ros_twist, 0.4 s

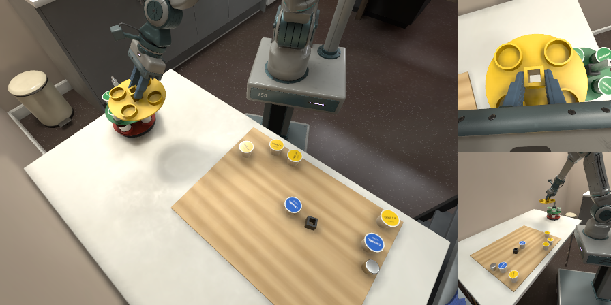R 426 -397 263, 42 -42 -80, -65 -75 6, 27. Base. Camera 862 5 743, -52 -16 -84, -26 97 -3

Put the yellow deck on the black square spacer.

twist: {linear: {x: -0.116, y: -0.202, z: 0.008}, angular: {x: -0.01, y: 0.01, z: -0.13}}
gripper: {position: 0.017}
cmd_vel: {linear: {x: 0.000, y: 0.000}, angular: {z: 0.000}}
